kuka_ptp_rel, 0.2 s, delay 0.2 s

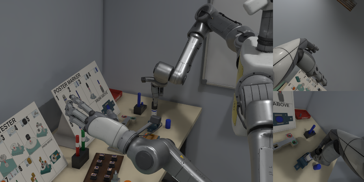R joints 69 80 -110 129 42 -84 155, 485 -452 134, 0 0 -100, 26 -97 0, 9, tips 16 33 133, 16 69 135, 7 47 74, -11 44 65. L joints -13 56 21 133 54 -11 86, 530 415 512, 56 -83 3, -76 -53 -38, 104, tips 9 10 133, 25 -112 135, 7 -113 135, -11 -113 131. Torso joints 818. Base. Camera 189 1508 1069, 18 -90 -41, -98 -21 4

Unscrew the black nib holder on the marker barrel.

R: PTP_REL {A1 -1.31, A2 2.53, A3 -1.30, A4 0.67, A5 -8.27, A6 5.26, A7 -7.66}
R: GRIP(0.0)
R: SET_middle({middle_x 0.1, middle_y 0.0, middle_z -2.0})
R: SET_ring({ring_x 0.0, ring_y 0.3, ring_z -1.0})
